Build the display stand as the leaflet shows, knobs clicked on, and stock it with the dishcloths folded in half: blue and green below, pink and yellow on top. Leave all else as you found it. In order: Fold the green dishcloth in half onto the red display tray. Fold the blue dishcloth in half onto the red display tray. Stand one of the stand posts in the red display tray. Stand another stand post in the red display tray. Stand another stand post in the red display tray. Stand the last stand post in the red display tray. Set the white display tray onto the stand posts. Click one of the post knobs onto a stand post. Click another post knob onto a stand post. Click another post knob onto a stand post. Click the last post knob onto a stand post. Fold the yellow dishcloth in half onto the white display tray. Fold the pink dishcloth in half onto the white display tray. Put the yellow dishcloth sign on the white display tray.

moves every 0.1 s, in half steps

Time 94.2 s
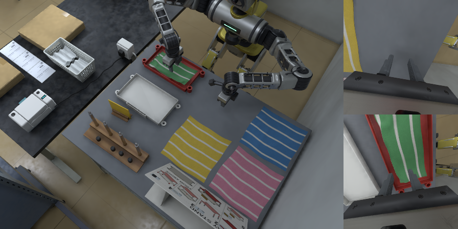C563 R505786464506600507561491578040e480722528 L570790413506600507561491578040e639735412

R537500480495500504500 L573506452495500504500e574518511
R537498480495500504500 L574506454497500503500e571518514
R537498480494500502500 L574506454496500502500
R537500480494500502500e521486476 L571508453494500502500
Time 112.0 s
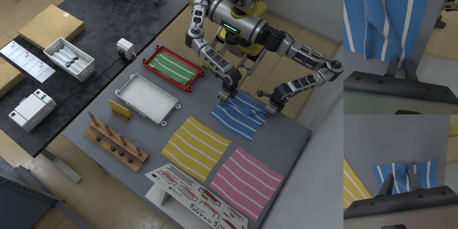C563 R568797419500600500562500579040e528746480 L625807407500600500562501579021e689757439

L510506513
hold
hold
hold
L501500502
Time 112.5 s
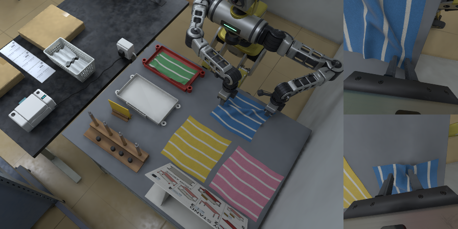C563 R568797419500600500562500579040e528746480 L625807407500600500562500579021e690757440

L503498503
L503490501
R500500500 L500482500
L497476499
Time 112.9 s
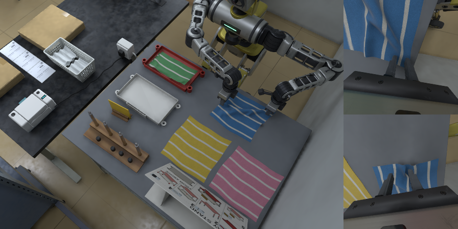C563 R568797419500600500562500579040e528746480 L626805408500600500562500579021e690757440

L497474497
L492476492
L486480488500500500503
L480486482
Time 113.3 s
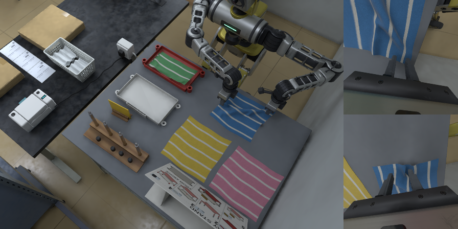C563 R568797419500600500562500579040e528746480 L623800406500600501562499579024e688756437

L473490477500498500503
L467494473
L465498469
L465498467
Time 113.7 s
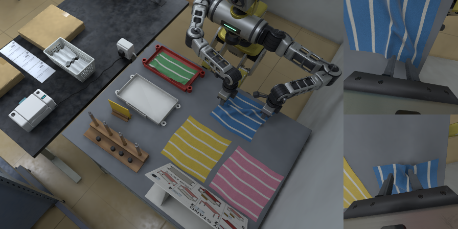C563 R568797419500600500562500579040e528746480 L616798399500600501561499579027e682753430

L465498469500502500504
L467498473
L473498477
L482500482
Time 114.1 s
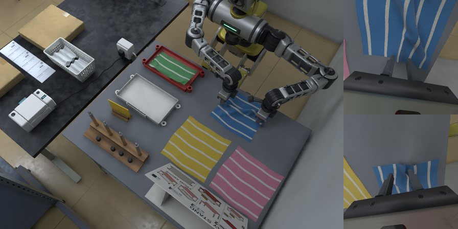C563 R568797419500600500562500579040e528746480 L610798393500600501562499579031e675751424

L489500489
hold
hold
L500500500
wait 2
R499500503500502500500 L496500502 B501500503
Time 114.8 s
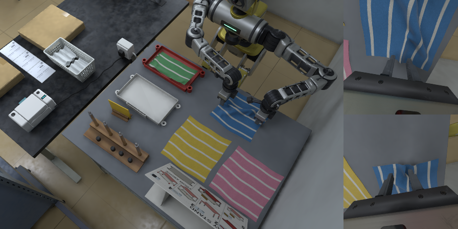C563 R568797419500600500562500579040e528746480 L609798393500600501562499579031e673751423

R497500508 L495500504 B503500507
R498500510500502500500 L497500508500502500500 B505500511
R496500512 L496500510500504500500 B507500515
R495500515500504500500 L491502510500504500500 B508500518
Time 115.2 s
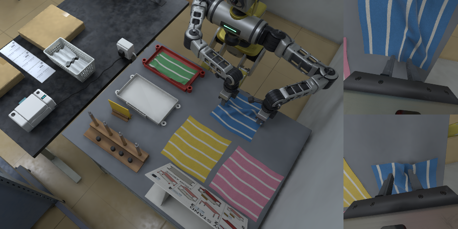C563 R570797419500600500560500580040e526746476 L611798393500600501560499580031e675751424

R494500516500506500500 L487502510500504500500 B509500519
R490500517500506500500 L484500509500506500500 B508500518
R485500517500506500500 L482500508500506500500 B507500516
R485500515500506500500 L481500506500506500500 B506500513
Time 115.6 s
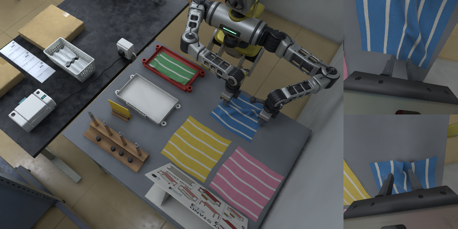C563 R571797419500600500560500580040e521746471 L612798393500600500559499581031e677750424

R485500511 L479500502500506500500e485490489 B504500509
R487500505500504500500 L482500499500504500500e488488492 B502500505
R486500504500504500500 L484498498500504500500
R488500503502504499500 L486498497
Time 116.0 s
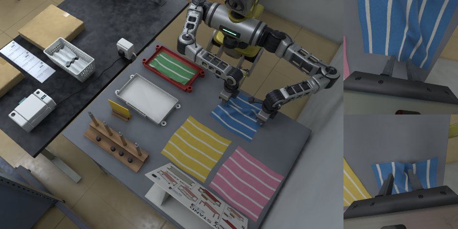C563 R570797419500600499561500579040e518746470 L610798393501600501561499579031e675748423

R492500501 L491500499500502500500
R496500502 L494500500
hold
L500500500
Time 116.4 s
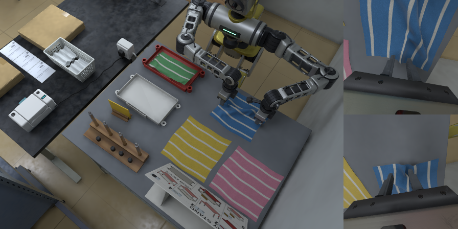C563 R568797419501600500562500579040e517746470 L608798393501600501562499579031e674748422

hold
hold
R502502499 L500502500
R506504500500500500495 L500504500
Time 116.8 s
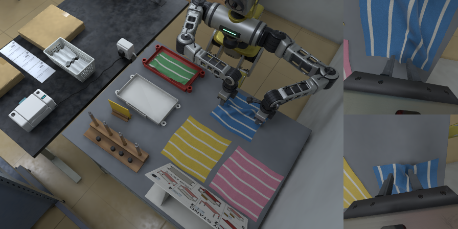C563 R569797419501600500562500579040e517746470 L609798393501600501562499579031e674748422

R513506499 L501506502
R518508497500500500493 L502508504
R521512498 L501512502
R519516499 L501516502
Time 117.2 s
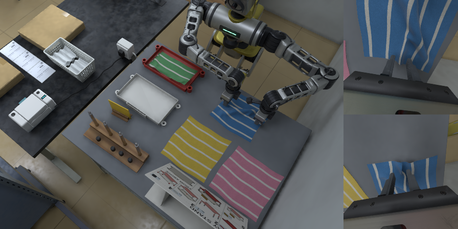C563 R573800419501600500562500579031e520747469 L609800393500600501561499579031e674749422

R513518499 L501518502
R508520499 L501518502
R504520498 L500516500
R500518500 L500514500
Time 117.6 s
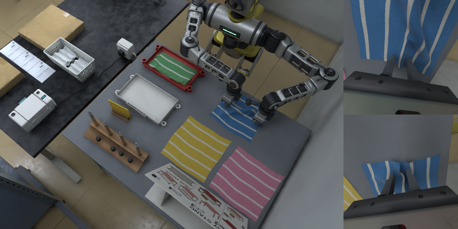C563 R574804419501600500562500579031e522749468 L609804393500600501562499579031e675750422

R500514500 L500512500
R500508500
L500502500498500501500
hold
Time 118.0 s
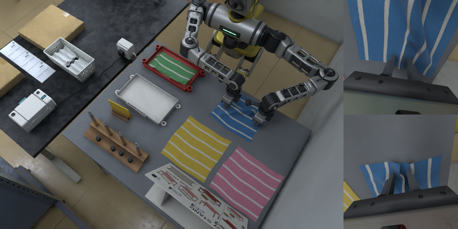C563 R574806419501600500562500579031e521750468 L609805393500600500562500579031e675750422

hold
L500502500
R499504498 L500506500
R499510498 L500508500
R500512500 L500510500
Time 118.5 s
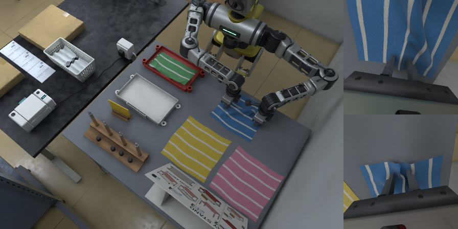C563 R574807419501600500562500579031e521751468 L609807393500600500562500579031e675750422

R501512502 L500510500
R500510500 L500508500
R500510500 L500508500
hold
R500508500
hold
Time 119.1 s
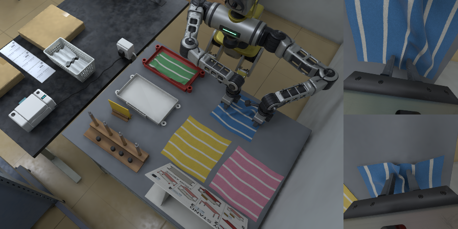C563 R574808419501600500562500579031e521751468 L609807393500600499562500579031e675751422

R500508500501500502490 L500508500502500499490
R500506500501500502490 L500508500502500499490
R500506500498500501490 L500508500502500499490
R497506499498500501490 L501508502502500499490
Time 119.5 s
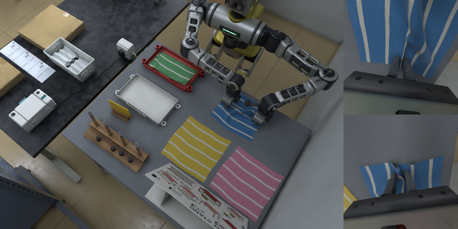C563 R574808419500600500562500579021e522751468 L609807393500600500561500579012e674751422

R497508499500500500490 L503508501502500499494
R497508499500502500490 L503508501501500502494
R497506499
R497506497501500502494 L500506500502500499500
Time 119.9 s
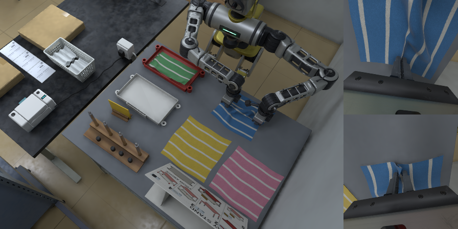C563 R574808419501600500562500578012e521751468 L609807393500600499561501579004e675751423

R497508497501500502494
L500508500
hold
hold
R497506497
L500506500
R497508497
hold
L500508500
hold
hold
hold
hold
L500506500
hold
hold
L500508500
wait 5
L500506500
hold
L500508500
hold
hold
hold
L500506500
hold
L500508500
hold
hold
hold
hold
L500506500
hold
L500508500
hold
hold
hold
hold
L500506500
hold
L500508500
hold
hold
hold
L500506500
R497506497
R497504497 L500504500
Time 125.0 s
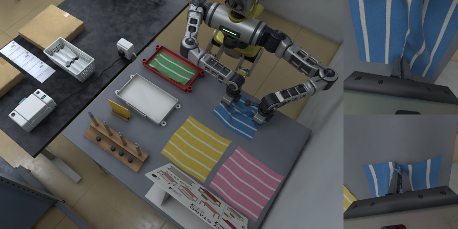C563 R575807419501600500562499579008e522751468 L609807393500600500561500579004e675751422

R497502497499500503500 L502502499
R495498498 L502498499
R496492500 L500492500500502500495
R496486500 L500484500
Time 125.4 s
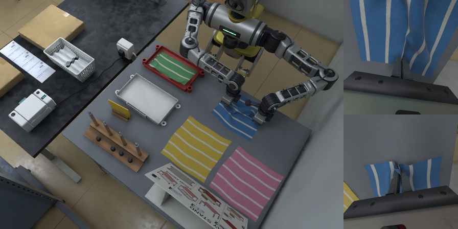C563 R574806419500600500562500579007e521750468 L609806393500600500562500578002e675751422

R498480501 L500478500
R497474503 L500476500
R498472505 L500474500
R497472503 L500472500
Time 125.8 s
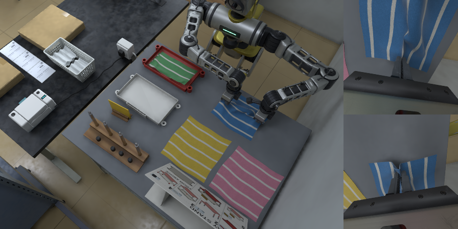C563 R573800420500600500562500579007e520748469 L609800393500600500562500578002e675750423

R495472504 L498470501
R493470505 L498470501
R494468507 L497468503
R493466509 L494466507
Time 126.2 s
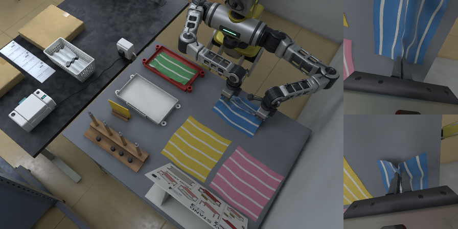C563 R572793421500600500562501579007e519744469 L608793394500600500562500578002e674748422

R489464511 L491464510
R488462514 L489462511
R487460516 L488460514
R485458517 L486460514502500499500
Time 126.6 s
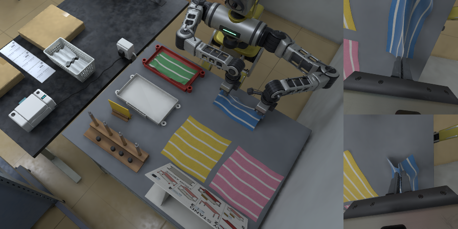C563 R569785424500600499562501579007e516739471 L606784397500600500562500578002e672746421

R485460517 L486460514
R485460517 L487460516e490478498
R483464518 L484462520
R479468524 L481468521
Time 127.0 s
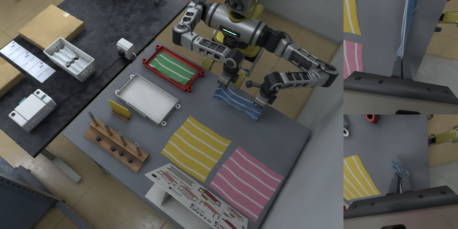C563 R565776428500600500562501579007e512735474 L603776401500600500562500578002e669741420

R477474527 L477476527
R472480531e465480521 L473480533
R470486536e460472529 L470484536
R469488539 L468488537
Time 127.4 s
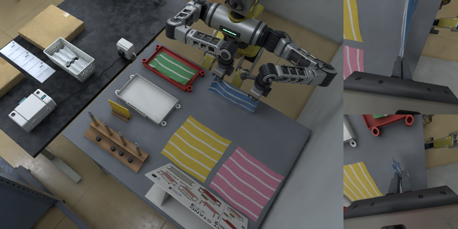C563 R560772435499600499562501579007e504730479 L597772407501600500562499578002e665738418

R469490535 L470492536
R473492529 L474492530
R483496522 L482494520
R490496513 L490496513
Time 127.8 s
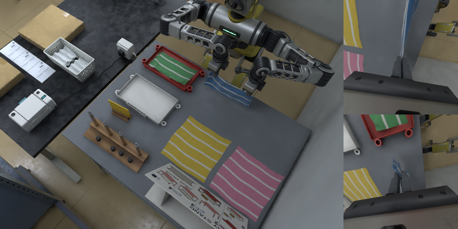C563 R554770441500600499562501579007e497729483 L592770413501600500562499578002e661736417

R495498504 L496500506501500502500
hold
hold
R500500500 L500500500
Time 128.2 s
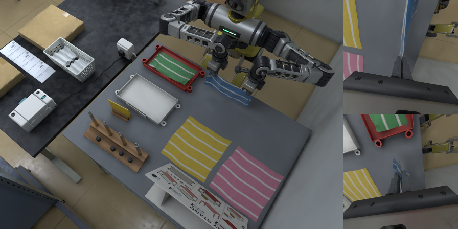C563 R554770442499600500562501579007e497729484 L591770414500600501562500578002e660735417

hold
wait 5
R496500506 L496500506
R489500515 L488500514
R478500526 L478500526
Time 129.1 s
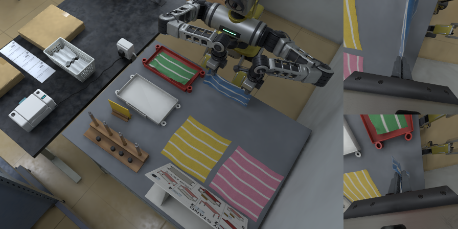C563 R552770444499600500562501579007e495729485 L589770416500600501562500578002e659735416

R470500536 L472500537e474480495
R463500548 L465500547
R459500554 L459498554500498500500
R456500555 L458500554
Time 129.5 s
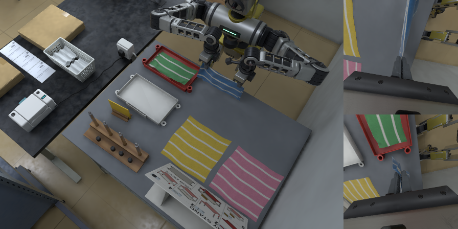C563 R544770455500600499562501579007e486730492 L581770427500600500561500579002e652731415

R456498555500498500500 L458500554
R458498556 L458498554
R458500556 L456498555e447472502
R456500555 L458500554
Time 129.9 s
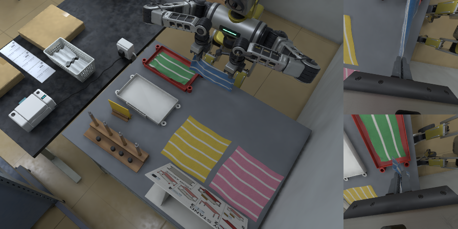C563 R534770467500600499561501579007e476732504 L572770439500600500561500579002e640725414

R456500555e466496568 L458500554
R458500554e470486575 L458500554500498500500
R458498554502498499500e473498572 L458498554
R458498554e473512570 L458498554
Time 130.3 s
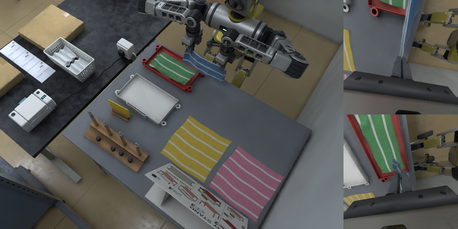C563 R524770480500600499560500580007e469732520 L562770452500600500561500579002e627720416

R458500554e477516570 L458500554
R456500557 L458500554
R456500557 L458500554
R458500554 L458500554
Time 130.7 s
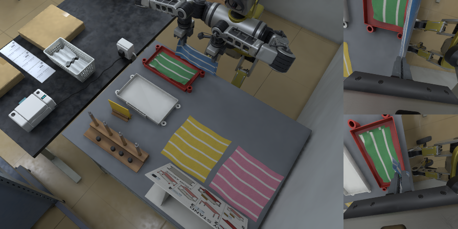C563 R515770492500600499560500580007e464736537 L553770464500600500561500579002e613716421

R458498554 L458500554500498500500
R456498555501498502500 L458498554e445484536
R458500554 L459500554e449484538
R460502551 L460502551
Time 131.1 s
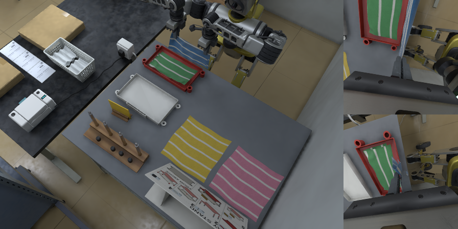C563 R505770504500600499560501580007e464742554 L543770476501600500560500580002e600713429

R462504548 L463504548
R469508539502500499500 L470508538
R477514529 L477514529
R486520519 L485520517
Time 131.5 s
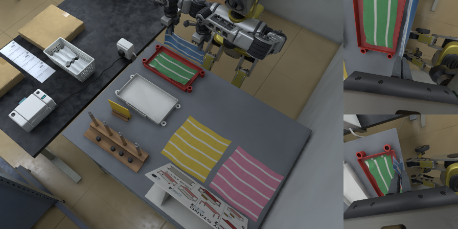C563 R499772512500600500560500580007e467748568 L537772484501600500560500580002e591713435

R491524510 L493524509
R496528502 L497528503
R497528497 L497530497
R494526492 L494526492502498499500e497508497
